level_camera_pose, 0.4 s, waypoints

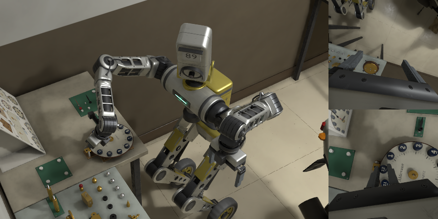R -295 1408 1210, -41 86 29, 58 0 81, 22. L 206 1135 858, 0 100 0, 62 0 -78, 110. Base. Camera 1469, 1 70 71, 100 -1 0
R426852553459586529558500581022 L552784465500600500562500422110 B500500500

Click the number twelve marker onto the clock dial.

R427857553460587529558499582000
